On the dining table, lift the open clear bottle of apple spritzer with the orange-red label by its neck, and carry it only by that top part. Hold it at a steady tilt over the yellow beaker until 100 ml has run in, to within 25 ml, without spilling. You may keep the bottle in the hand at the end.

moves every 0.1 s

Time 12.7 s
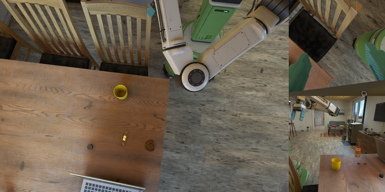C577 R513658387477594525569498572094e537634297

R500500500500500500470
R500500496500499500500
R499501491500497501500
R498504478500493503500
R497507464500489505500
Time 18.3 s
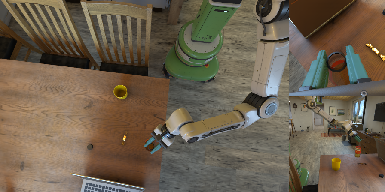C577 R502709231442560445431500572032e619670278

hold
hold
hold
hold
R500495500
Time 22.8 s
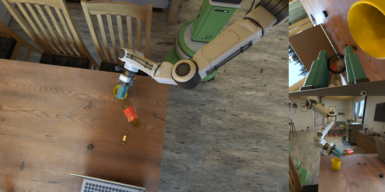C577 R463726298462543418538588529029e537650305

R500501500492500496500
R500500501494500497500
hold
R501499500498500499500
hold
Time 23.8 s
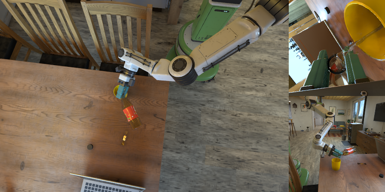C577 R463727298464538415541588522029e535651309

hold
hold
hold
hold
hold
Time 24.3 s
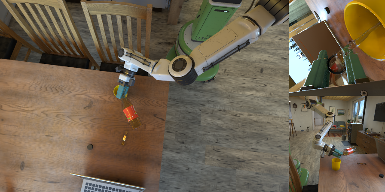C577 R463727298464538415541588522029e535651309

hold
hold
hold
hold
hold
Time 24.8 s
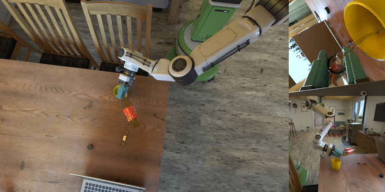C577 R463727298464538415541588522029e535651309

hold
hold
hold
hold
hold
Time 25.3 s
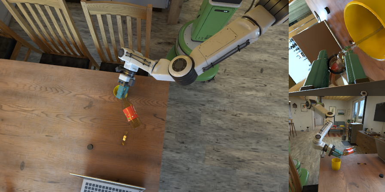C577 R463727298464538415541588522029e535651309

hold
hold
hold
hold
hold
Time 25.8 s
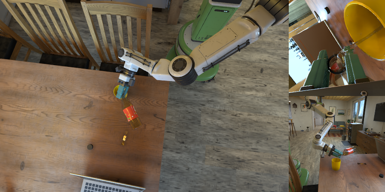C577 R463727298464538415541588522029e535651309

hold
hold
hold
hold
hold
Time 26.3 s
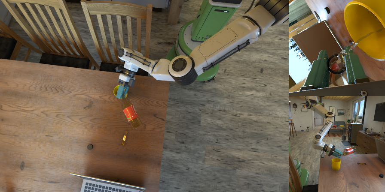C577 R463727298464538415541588521029e535651309

hold
hold
hold
hold
R500499500500500500500
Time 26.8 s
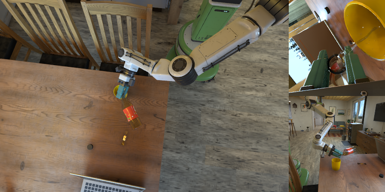C577 R463727298464538415541588521029e535651309

R500499500504500502500
R500498500508500504500
R500496500512500506500
R500493500514500508500
R500490499515500508500
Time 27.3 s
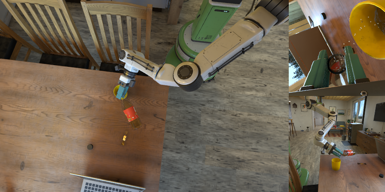C577 R463726298460548422535587535029e540648300

R500488500515500508500
R500483501515500508500
R500478501515500508500
R500475499515499508500
R501475497514499508500
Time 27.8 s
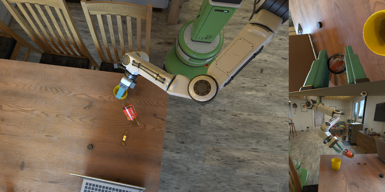C577 R463718298451563439521576561029e551644286

R503476494514498508500
R504478491514497508500
R504480489514497508500
R505481488514496509500
R506483487514495509500
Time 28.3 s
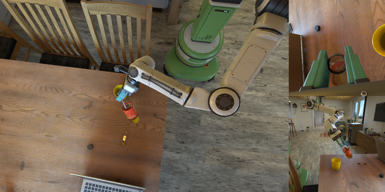C577 R465705293443570457505555583029e566642275

R505486487514495509500
R505488487514495509500
R505489487513496509500
R505490487513497510500
R505493487514497510500
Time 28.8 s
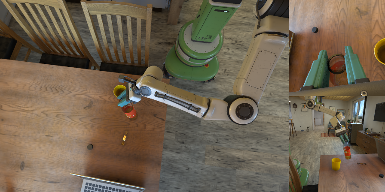C577 R467699286433568472490529595029e582646270

R504495488514498510500
R503496490513498510500
R502497494511499509500
R500498499509500507500
R499499501506500505500
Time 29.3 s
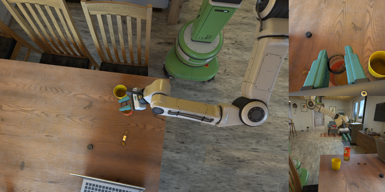C577 R469697282422561485484504599029e594653270

hold
R500500500501500501500
hold
hold
hold
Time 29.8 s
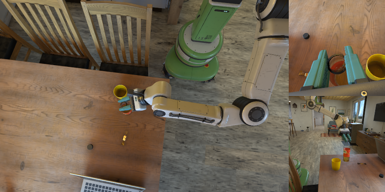C577 R468697282421559487484501599029e595654270

hold
R501499501501500500500
hold
R500499500
hold
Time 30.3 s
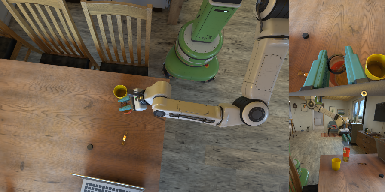C577 R468697282421559487484500599029e595654270

hold
hold
hold
hold
hold
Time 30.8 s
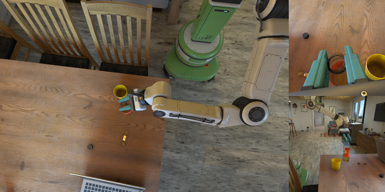C577 R468697282421559487484500599029e595654270

hold
hold
hold
hold
hold
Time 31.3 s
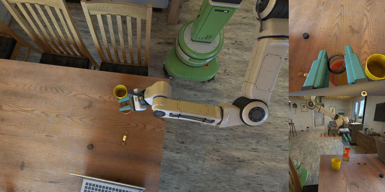C577 R468697282421559487484500599029e595654270

done
